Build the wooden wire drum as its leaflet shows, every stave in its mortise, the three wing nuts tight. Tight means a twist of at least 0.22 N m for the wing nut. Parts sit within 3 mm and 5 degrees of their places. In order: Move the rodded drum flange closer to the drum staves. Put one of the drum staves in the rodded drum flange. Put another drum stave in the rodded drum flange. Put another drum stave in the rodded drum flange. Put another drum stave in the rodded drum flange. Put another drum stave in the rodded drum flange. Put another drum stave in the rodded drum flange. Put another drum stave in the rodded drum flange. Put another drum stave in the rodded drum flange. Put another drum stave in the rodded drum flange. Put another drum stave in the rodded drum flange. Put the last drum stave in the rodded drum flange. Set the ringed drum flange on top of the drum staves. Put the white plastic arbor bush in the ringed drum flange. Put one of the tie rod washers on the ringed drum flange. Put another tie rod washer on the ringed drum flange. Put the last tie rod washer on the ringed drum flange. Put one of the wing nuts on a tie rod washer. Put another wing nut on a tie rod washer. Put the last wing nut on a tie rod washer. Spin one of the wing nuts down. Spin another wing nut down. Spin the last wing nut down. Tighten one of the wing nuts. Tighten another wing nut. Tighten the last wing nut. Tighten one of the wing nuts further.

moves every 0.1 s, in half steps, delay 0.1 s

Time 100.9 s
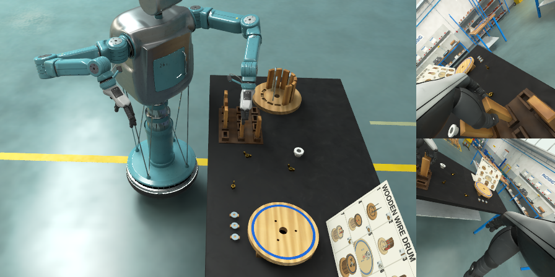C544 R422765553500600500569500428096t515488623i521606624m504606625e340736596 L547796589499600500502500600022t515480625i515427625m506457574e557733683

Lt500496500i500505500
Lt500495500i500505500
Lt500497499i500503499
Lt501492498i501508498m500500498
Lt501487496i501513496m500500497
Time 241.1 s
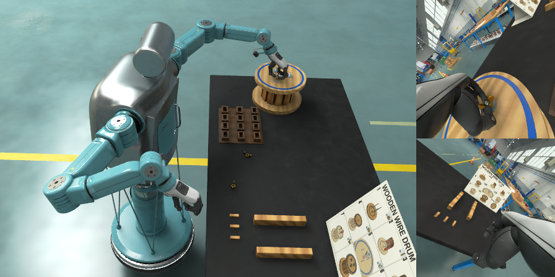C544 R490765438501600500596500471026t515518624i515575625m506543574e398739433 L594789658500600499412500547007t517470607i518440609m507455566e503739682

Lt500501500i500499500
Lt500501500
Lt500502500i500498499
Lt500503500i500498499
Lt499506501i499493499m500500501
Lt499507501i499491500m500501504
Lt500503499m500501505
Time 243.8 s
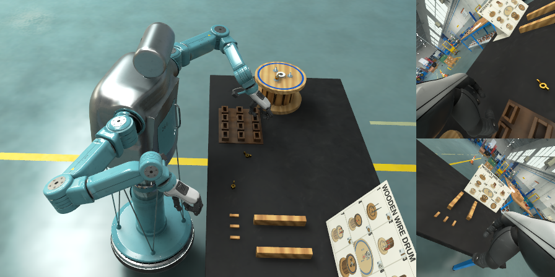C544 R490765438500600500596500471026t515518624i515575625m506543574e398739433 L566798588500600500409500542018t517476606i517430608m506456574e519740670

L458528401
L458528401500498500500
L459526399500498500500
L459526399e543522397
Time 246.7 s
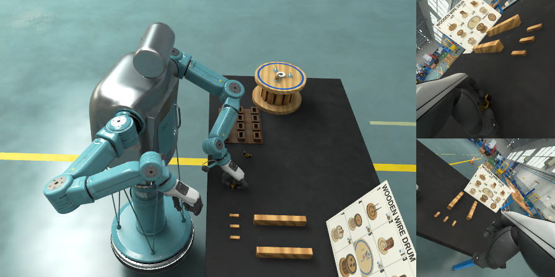C544 R490765438501600501596500471026t516518624i515575625m506543574e398739433 L535829515500600500407500536018t517476606i517430608m506456574e532764593

hold
Li501505500
Li500505500
Lt500499500i501505500
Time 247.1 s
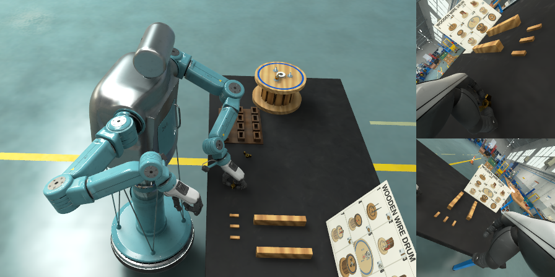C544 R490765438501600501596500471026t516518624i515575625m506543574e398739433 L535829515500600500407500536011t517472606i518435608m506456574e532764593

Lt500498500i501505500
Lt500497500i501505500
Lt500496500i500505500
Lt500500499i500501499
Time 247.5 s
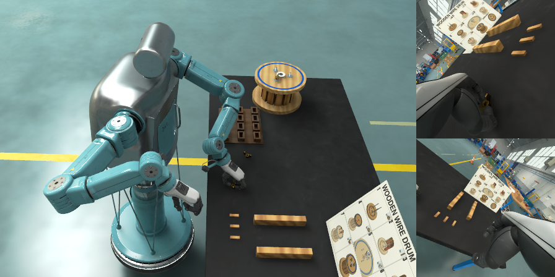C544 R490765438501600501596500471026t516518624i515575625m506543574e398739433 L535829515500600500407500536006t517469607i519440608m507456574e532764593

Lt500499498i500503498m500500498
L500502500t501496498i501504497m500500497
Lt501495498i501505497m500500497
L501488503t500494498i501506497m500500497
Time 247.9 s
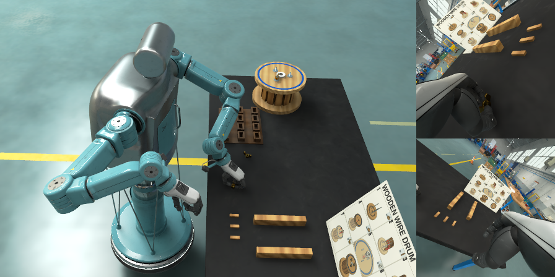C544 R490765438501600500596500471026t515518624i515575625m506543574e398739433 L535829515500600500407500536005t518469606i518441608m507456572e532764593

L502468508t500495498m500500497
L512456531500498500500m500500497e520468529
L524458564500494500500m500500497e527466559
L533462591500492500500e527470585
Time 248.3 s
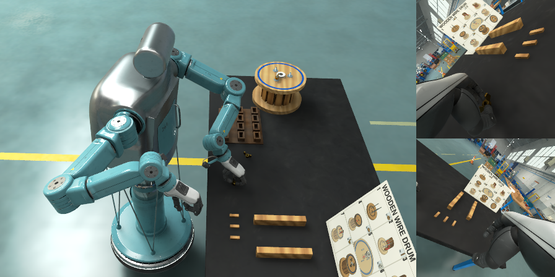C544 R490765438501600501596500471026t516518624i515575625m506543574e398739433 L537823519500600500407500536004t518468606i518440608m507456568e536759599

L535464599500492500500m500500497e521474595
L537468600502490501500e514474598
L537468600502490501500m500500497e507472599
L536468602502490501500e500472603
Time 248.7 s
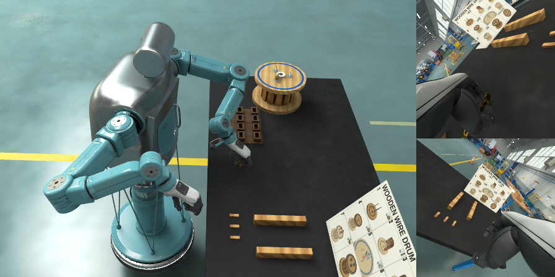C544 R490765438501600501596500471026t515518624i515575625m506543574e398739433 L543816537500600500405501530004t518468606i518440608m507456565e539755615

L537468603500492500500e491470602
L537470603502492501500m500499499e484470603
L537468600502490501500e476470600
L537466600500490500500e466474597
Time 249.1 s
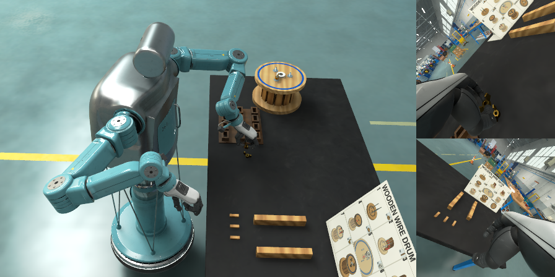C544 R490765438501600501596500471026t516518624i515575625m506543574e398739433 L551810559500600500403500524004t518468607i518440608m507456563e538749637

L536468602500490500500e458474599
L536470602502490501500e453474591
L537468600502492501500e446476587
L537468600500492500500e441480581
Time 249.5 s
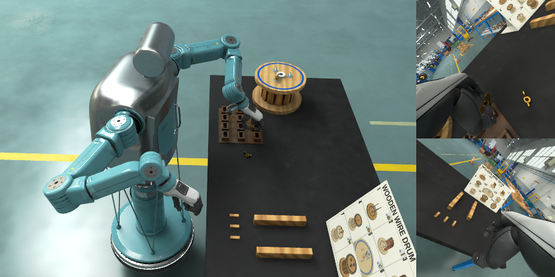C544 R490765438501600501596500471026t515518624i515575625m506543574e398739433 L559803580500600500401500517005t518468607i518440608m507455563e529744657

L537468600500490500500e439482573
L538466601500490500500
L537466603503490499500
L536468602503490499500
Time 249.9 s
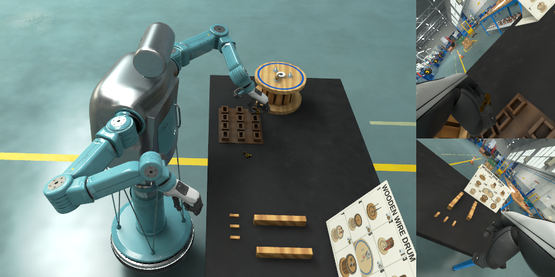C544 R490765438501600501596500471026t515518624i515575625m506543574e398739433 L567795604500600500400500510005t518468607i518440608m507455563e513739676

L537468600500490500500
L536468602500490500500
L536468602500490500500
L536468602500490500500
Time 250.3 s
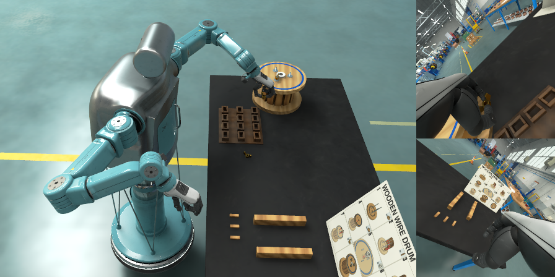C544 R490765438501600501596500471026t515518624i515575625m506543574e398739433 L575788625500600500400500503005t518468607i518440608m507455563e502739683

L538468601501492498500
L538470601501492498500
L537474603500490500500
L537480603500490500500t499496498
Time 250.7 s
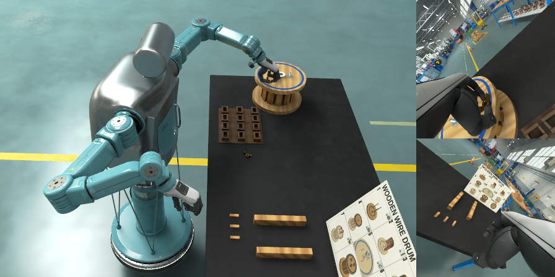C544 R490765438501600501596500471026t516518624i515575625m506543574e398739433 L583782646500600500400500497005t518468607i518440608m507455563e496738686

L536488605502490501500
L536494605503490499500
L537498600501490498500
L532502585501492498500
